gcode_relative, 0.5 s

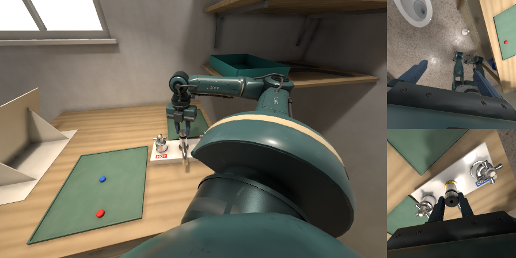R 325 -430 957, 0 0 -100, -96 -27 0, 32. L 307 281 1163, 0 0 -100, 0 -100 0, 110. Base. Head -61 38. Camera 72 -75 1307, 39 -69 -61, -87 -49 0

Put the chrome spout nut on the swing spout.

T1 G91 G1 X0.1 Y-0.1 Z0.7 A0.3 B-0.2 C-55.1 S0.0
